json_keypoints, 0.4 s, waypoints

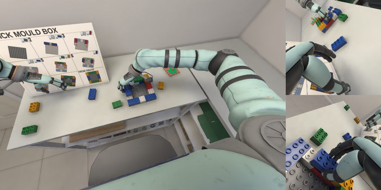R 446 -35 49, -1 -2 -100, -4 100 -2, 26, tips 13 20 104, 20 58 105, 6 58 105. L 503 301 86, 0 0 -100, -4 100 0, 62, tips 13 -2 104, 20 -77 105, 6 -77 105. Base. Head -15 53. Camera 140 -19 529, 46 -16 -87, -26 -96 4
{"right": {"points": [447.6, -33.2, 168.6, 447.2, -58.1, 49.0, 445.2, -12.4, 48.2], "thumb": [13.1, 19.8, 104.3], "index": [20.2, 58.0, 105.3], "middle": [6.0, 58.1, 104.7]}, "left": {"points": [502.6, 301.1, 206.2, 501.2, 341.8, 86.0, 504.2, 259.7, 86.3], "thumb": [12.7, -2.0, 104.3], "index": [19.8, -76.7, 105.2], "middle": [5.5, -76.8, 105.1]}, "base": [0.0, 0.0, 0.000], "head": [-0.270, 0.919]}

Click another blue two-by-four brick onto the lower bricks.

{"right": {"points": [446.8, -33.2, 150.4, 446.1, -50.5, 30.7, 444.8, -19.8, 30.2], "thumb": [15.9, 48.4, 92.5], "index": [18.4, 43.4, 100.4], "middle": [5.0, 43.5, 99.0]}, "left": {"points": [502.2, 300.8, 206.4, 500.8, 341.6, 86.3, 503.8, 259.4, 86.5], "thumb": [12.4, -2.1, 104.1], "index": [19.8, -76.9, 105.2], "middle": [5.5, -77.1, 104.8]}, "base": [0.0, -0.1, 0.000]}
